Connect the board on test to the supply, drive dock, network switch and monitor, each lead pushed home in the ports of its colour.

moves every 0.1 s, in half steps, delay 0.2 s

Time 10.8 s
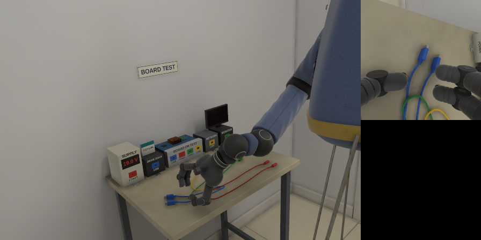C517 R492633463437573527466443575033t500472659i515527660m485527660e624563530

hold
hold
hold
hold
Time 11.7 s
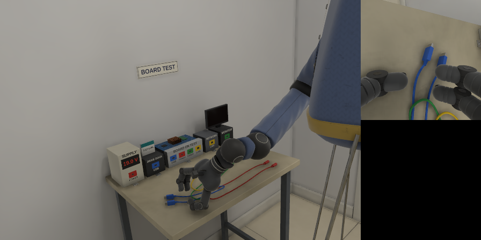C517 R491635462438574527467445576033t500472659i515527660m485527660e625564529

hold
Rt500500507m500488505
Rm500493506
Rm500497506
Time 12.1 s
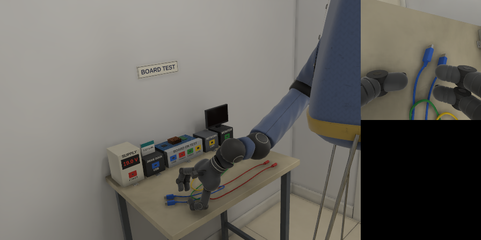C517 R491635462438574527467445576033t500472659i515527660m485527660e624564529

Rt500499503m500505507
Rm500507506
Rt500499502m500508506
Rm500508506
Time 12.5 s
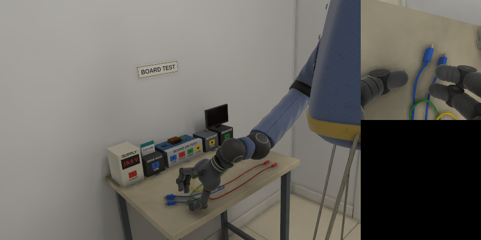C517 R491635462438574527467445576033t500471667i515527660m485524670e624564529

Rm500508505
Rm500506503
hold
hold
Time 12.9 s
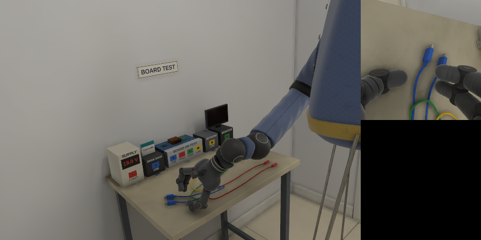C517 R491635462438574527467445576038t500470668i515527660m485534677e624564529

Rt500498501
Rt500496503
Rt500494505
Rt500493505
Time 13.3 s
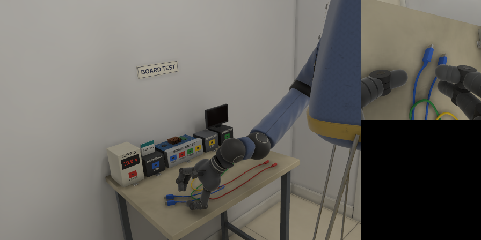C517 R491635462438574527467445576041t500468670i515527660m485536678e624564529

Rt500493505
Rt500495503
hold
Rt500497501
Rt500496500
Rt500495500
Rt500494500
Rt500493501
Rt500492501
hold
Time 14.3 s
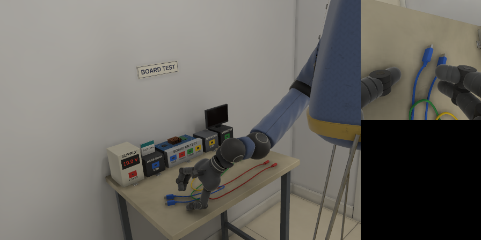C517 R491635462438574526467445577051t500459676i515527660m485536678e625564529

R501502496t500503502
Rt500523502
hold
hold
hold
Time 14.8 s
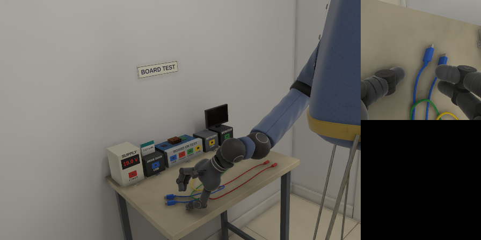C517 R491635462438574526467445577034t500476678i515527660m485536678e625564529

hold
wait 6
R503498499
hold
hold
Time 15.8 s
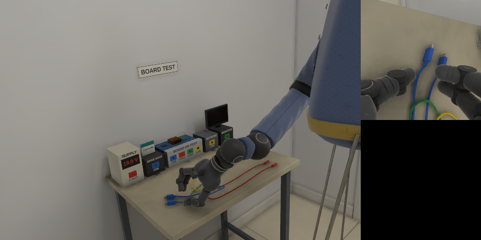C517 R491635462438574527467445576028t500481678i515527660m485536678e625564529

hold
Rt500518493
Rt500519492
hold
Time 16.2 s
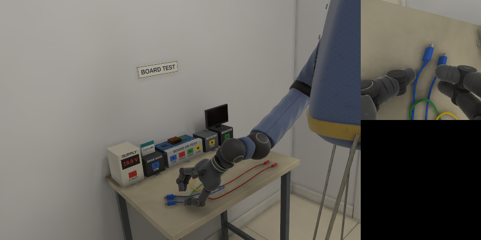C517 R491635462438574527467445576024t500486677i515527660m485536678e625564529

hold
hold
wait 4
R478504497502500501500
R457512497504502501500
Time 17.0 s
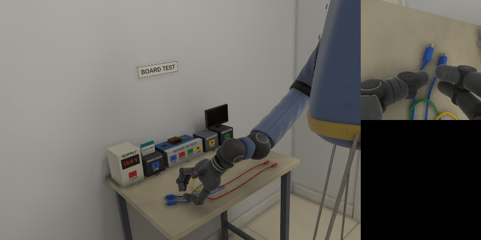C517 R491635462438574527467445576009t500500670i515527660m485536678e625564529

R450516499
R459518498e483518482
R477520499e493512487
R492516498e500506494
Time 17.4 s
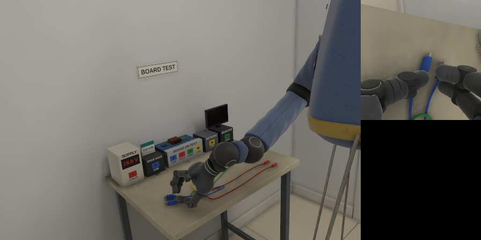C517 R483638462438573528468443576009t500500670i515527660m485536678e619567525

R501514498
R501510498
R501504498
hold
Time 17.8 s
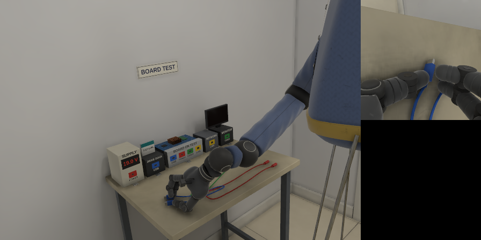C517 R481642462438573528468443576009t500500670i515527660m485536678e618568524

hold
Rm500484502
Rt500499501m500483501
Rt500498501m500482500
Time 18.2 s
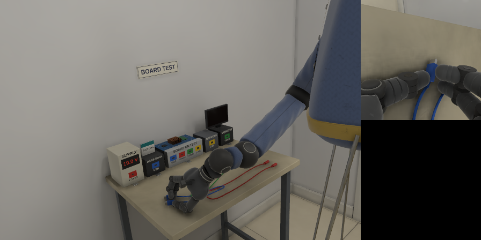C517 R481642462438573528468443576008t500501669i515527660m485536678e618568524

Rt500498502m500481497
Rt500497502m500479495
Rt500497502m500479494
Rt500497502m500480494
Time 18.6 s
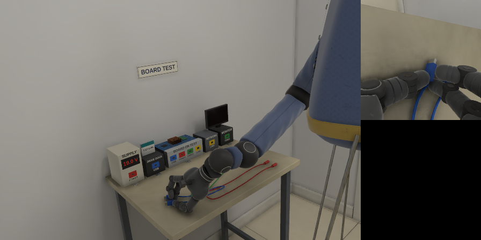C517 R481642463438573528468443576001t500500670i515527660m485520680e618568524

Rt500498502
Rt500499502
Rt500500502
Rt500501501
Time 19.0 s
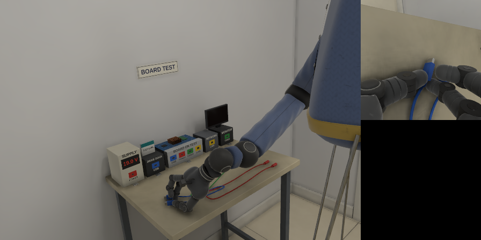C517 R481641463437573529468443576001t500499672i515527660m485518681e618568524

hold
Rt500501499
R499504496
R499496496t500501498
R499486496
R500476500496502501500t500503497
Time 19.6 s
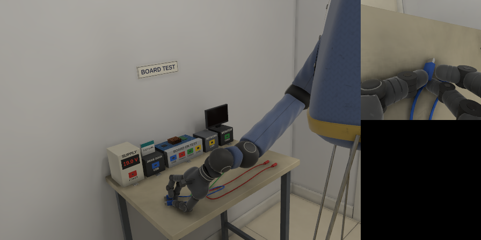C517 R481641463438573529468443575001t500498672i515527660m485516681e618568524

R500468506491506503500t500505497
R498464514483508507500t500508496e558514489
R495466523476512511500t500510496e573518481
R490468537465518516500t500512495e586522475
